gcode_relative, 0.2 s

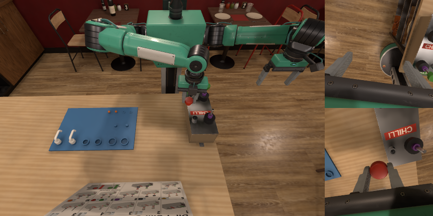R 548 47 254, -1 -1 -100, 8 100 -1, 36. L 501 401 317, 0 0 -100, 0 -100 0, 110. Base. Camera 987 -64 758, -62 -1 -79, -1 100 -1

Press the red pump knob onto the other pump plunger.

T1 G91 G1 X1.8 Y45.7 Z7.1 A0.0 B0.0 C0.0 S0.7
